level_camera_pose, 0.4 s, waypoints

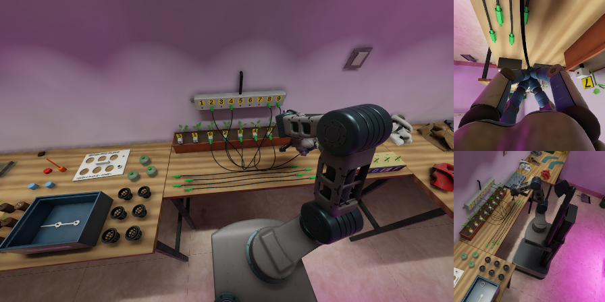R 410 582 507, 60 78 19, 31 -44 84, 0, tips 0 -10 159, 16 0 158, 0 7 156, -9 0 158. Base. Head -8 50. Camera 727, 0 77 64, 100 0 0
R602646377560578519531456584000t500500500i500500500m500500500r500500500 B500500500 E500500

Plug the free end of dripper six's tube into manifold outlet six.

R577626378544579542491457590000t499527482i463498475m500469475r535500473
